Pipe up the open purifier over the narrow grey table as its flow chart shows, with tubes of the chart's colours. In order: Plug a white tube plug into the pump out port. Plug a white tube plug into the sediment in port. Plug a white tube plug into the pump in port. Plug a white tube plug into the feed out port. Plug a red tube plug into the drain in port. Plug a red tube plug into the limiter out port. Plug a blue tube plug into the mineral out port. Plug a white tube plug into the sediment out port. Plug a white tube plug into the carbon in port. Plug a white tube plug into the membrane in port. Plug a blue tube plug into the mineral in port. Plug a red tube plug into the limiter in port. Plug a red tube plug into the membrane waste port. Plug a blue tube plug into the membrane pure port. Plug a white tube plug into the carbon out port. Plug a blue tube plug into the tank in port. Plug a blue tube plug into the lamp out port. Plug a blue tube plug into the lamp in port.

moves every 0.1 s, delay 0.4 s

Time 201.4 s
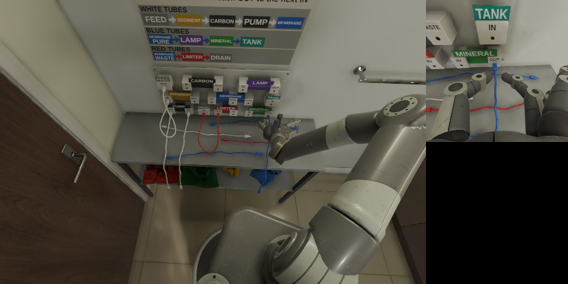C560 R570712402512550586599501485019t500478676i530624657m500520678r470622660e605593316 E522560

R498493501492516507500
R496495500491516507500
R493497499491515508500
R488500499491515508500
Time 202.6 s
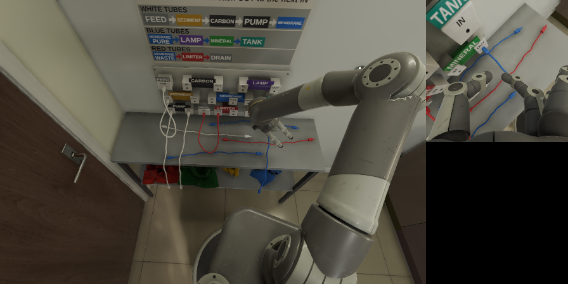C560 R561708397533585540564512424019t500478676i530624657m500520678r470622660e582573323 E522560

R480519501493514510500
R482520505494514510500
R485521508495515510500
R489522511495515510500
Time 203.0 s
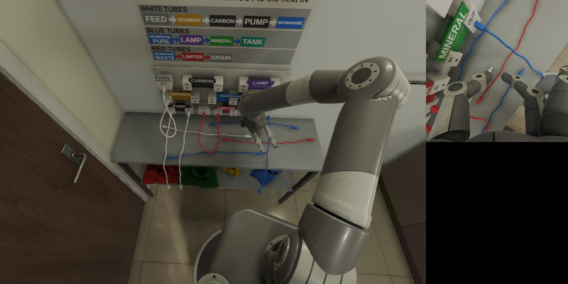C560 R547716394525595521541509409019t500478676i530624657m500520678r470622660e578579328 E522560

R493523513495515510500
R496521514496514509500i500500499
R498517512498511507500
R499512509499507505500i500501499
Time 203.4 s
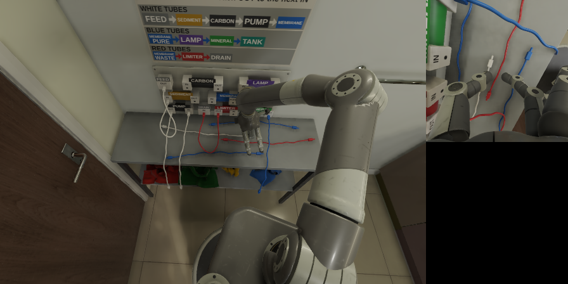C560 R539725396513599507518505402019t500478676i530624657m500520678r470622660e577591333 E522560

R500507506500504503500
R500503503500502501500
hold
hold
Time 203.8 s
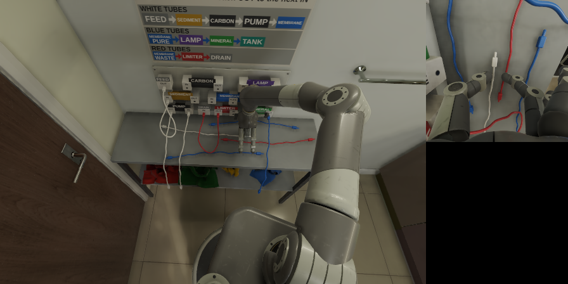C560 R537734402502600500498500400019t500478676i530624657m500520678r470622660e578604335 E522560

hold
R505510501500502500500
R509520501
R507521501500502501500
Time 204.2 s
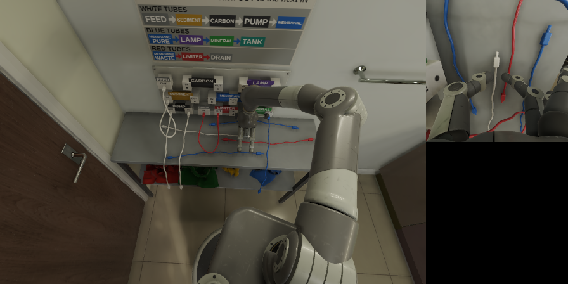C560 R537735403500600500495500400019t500478676i530625657m500520678r470622660e578607336 E522560

R503516500e502514500
R501511499e501510500
R501507500t500504500m500497500r500503497e500506500
R501506499500500499500m500496501
R500506499499500498500t500503501
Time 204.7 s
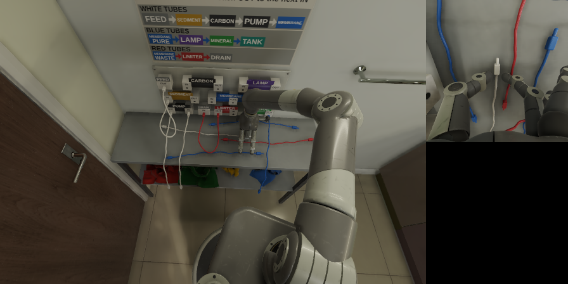C560 R539741403500600499493499400019t500478676i530625657m500520678r470622660e578612336 E522560

R500506498499500498500t500504501m500496501
R501506498499500498500t500504500m500495500
R501506498498500497500t500505500m500494500
R501505498498500497500t500505498i500499501m500492497r500503497
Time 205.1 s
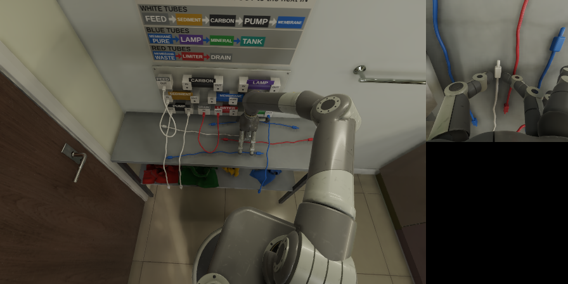C560 R540743404500600501492501400015t500480675i530625657m500518678r470622660e579614336 E522560

R505500495498499500500t500513494i500494505m500480490r500499500
R512494490497498504500t500521489i500493506m500468482r500496503
R521486484497494503500t500522489i500493506m500466481r500494505
R526482478497490500500t500522489i500492506r500495504
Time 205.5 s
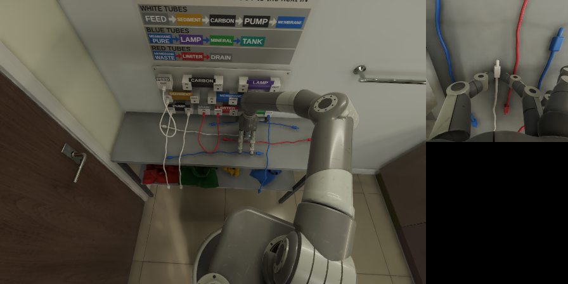C560 R540743404503600500492500400011t500482676i530625657m500516679r470621660e576613337 E522560

R526487477497488498500i500492506r500496503
R526496478498486497500t500521490i500492506r500496502
R524507479501486496500i500492505r500497502e516495491
R521514481503487495500i500492505r500498501e513500493
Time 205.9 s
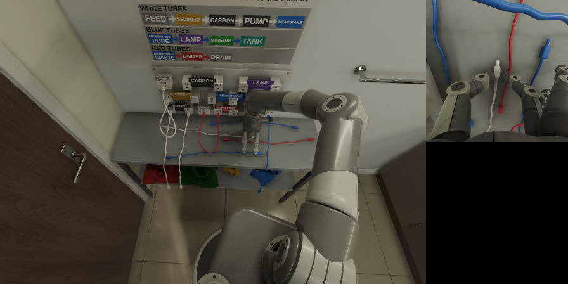C560 R543741401501600498495498400007t500484675i530620661m500514678r470615665e583610334 E522560

R513516487502492496500i500493504r500495503e504502498
R505513495502497497500i500493504r500495503e497502502
R500507499i500494503m500466481r500495503
R500503499
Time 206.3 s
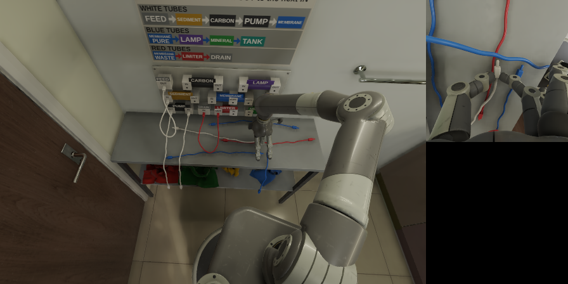C560 R556738390506600497517496402007t500484675i530610669m500514678r470609670e591605329 E522560

Rt500521490i500496502r500497501
Ri500496502r500498501
Rr500497501
R500503499499500499500t500519492m500469484r500496502
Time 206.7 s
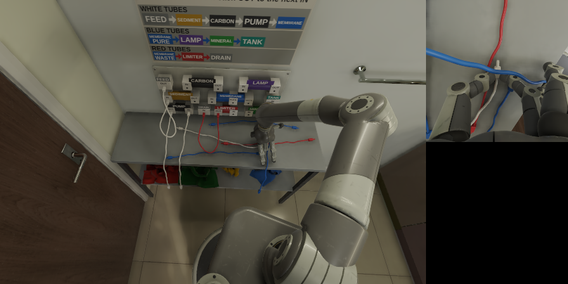C560 R560743387510599501524498403007t500484674i530601674m500514678r470604672e592605328 E522560

R500503500498500495500t500515494i500498500m500474488
R499502500496500491500t500513495i500498500m500478490r500496502
R498502500495500486500t500511496m500481491
R498502500494499482500t500510497m500482493
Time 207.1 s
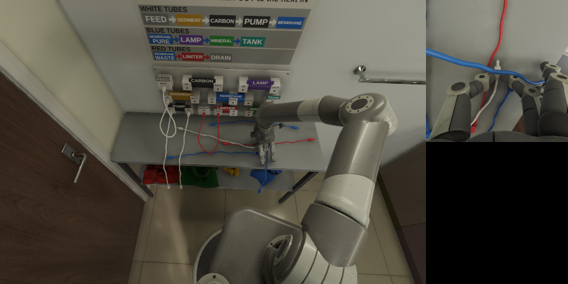C560 R560743387510599501524499403007t500484674i530597676m500514678r470601674e592605328 E522560

R499503500496498481500t500509497m500484493
R499503499498498481500t500508498m500485494r500499500
R500504498499498480500t500507498m500485494
R499504499500497480500m500486494r500499500e455516512
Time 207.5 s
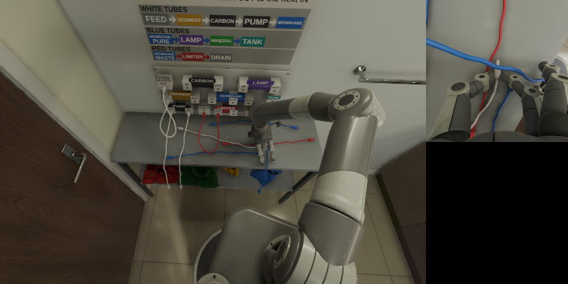C560 R559743387522597498524492403007t500484675i530594676m500515678r470597676e583604333 E522560

R499504499500497480500
R500505499501497480500
R499505499501496480500t500506498m500486495
R499506499500496480500
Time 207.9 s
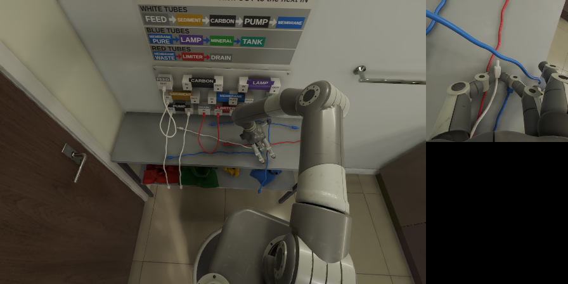C560 R559742387545589496524483404008t500484675i530594676m500515678r470595676e564606340 E522560

R499506498502496481500m500487495
R500507497504496482500
R501508498505496482500
R501508498506496483500
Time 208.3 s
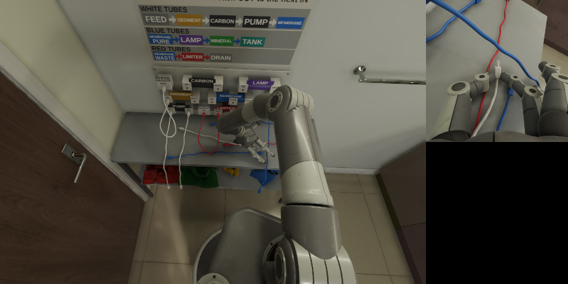C560 R558743387571570501524477406008t500484675i530594676m500516678r470595676e545613343 E522560

R501507498505497489500
hold
hold
R503505499499501500500
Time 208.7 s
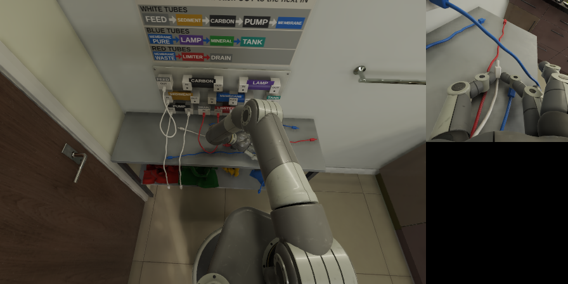C560 R558744387587549509524476406008t500485674i530594676m500517679r470595676e528625342 E522560

hold
R502503499t500507498i500502499m500482493r500502499
R503494498499501503500t500514494i500505498m500472486r500504498
R503481499500502505500t500519491i500504499m500463480r500503499e513470505
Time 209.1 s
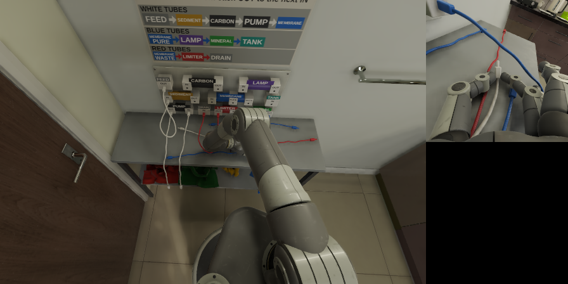C560 R557744387591540514524478405008t500486674i530594676m500517679r470595676e523630340 E522560

R503462500500502507500t500521490i500501500r500501500
R502449499500502510500i500498501r500498501e524436503
R502444498500502509500i500497501e527435498
R503443498499502507500
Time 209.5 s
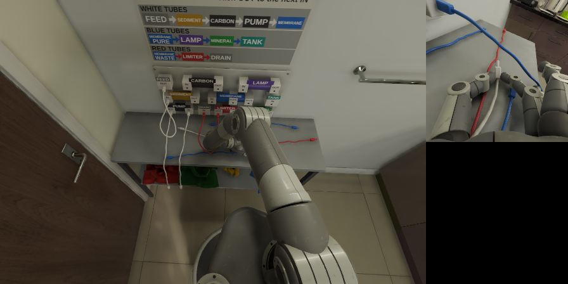C560 R558743386590542514524478405008t500485675i530596675m500516678r470596676e524627341 E522560

R504444498499502505500
R504444497499502504500
R504444497498501504500e519451482
R505444498498501504500e520454480
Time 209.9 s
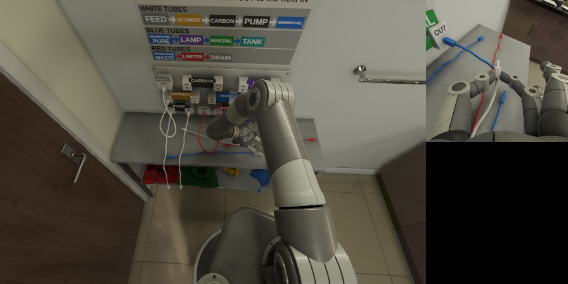C560 R558726386585551512525482405007t500485675i530597675m500515678r470597676e534601342 E522560

R505445497498501504500e516456477
R504444497498501503500e513458474
R504444497498501503500e512461472
R505444498498501504500e511463471
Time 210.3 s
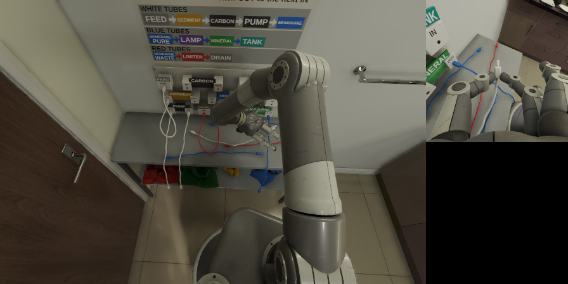C560 R560699385580559511525483405007t500485675i530595676m500515678r470595676e542577335 E522560

R505445497498501504500e509465470
R503445497499501504500e507468469
R498446495499500503500e504471468
R494446492498499503500
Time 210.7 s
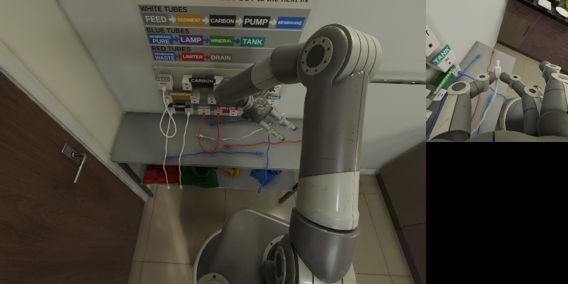C560 R562674383576564509526482405007t500485675i530595676m500515678r470595676e549557323 E522560

R487450488498497502500
R479453484499495501500
R470460480499493501500
R464466478499492500500
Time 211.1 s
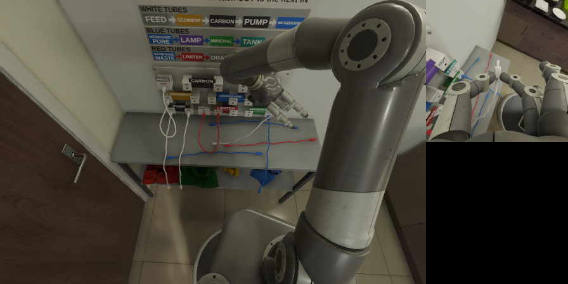C560 R563653382572569508527482405007t500485675i530595676m500515678r470595676e552543308 E522560

R460473476500491499500
R456479475500490498500
R454483475500489498500
R453487475500489499500
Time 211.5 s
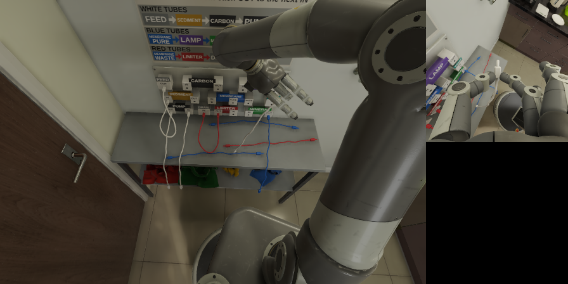C560 R553629375569571512536482408007t500485675i530595676m500515678r470595676e548531292 E522560

R452493477501489499500e490496487
R451499479502488499500e492499494
R451509484502488500500
R452518487501488502500
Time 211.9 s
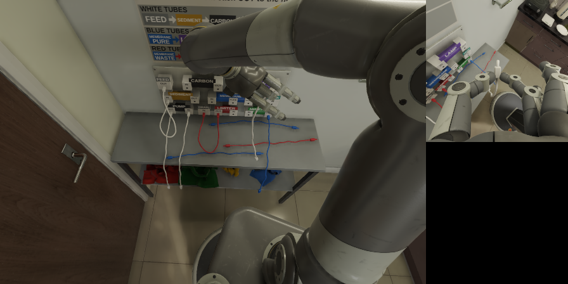C560 R537620366568570522548481414007t500485675i530595676m500515678r470595676e541525279 E522560

R455527492501489503500
R459533496502489503500
R462538500502489503500
R465541503502490504500
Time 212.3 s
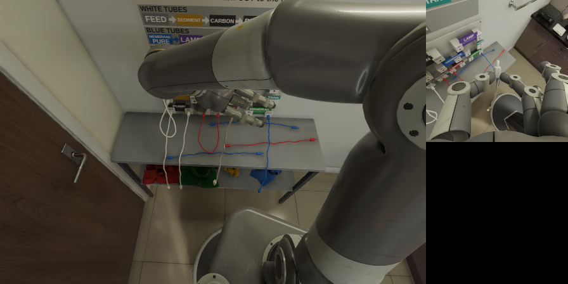C560 R512618355563568538564483425007t500485675i530595676m500515678r470595676e537524276 E522560

R468542508502490505500e488520536
R471543512501489505500e489523537
R475544518500489504500e491526535
R478545522500489504500e494528534
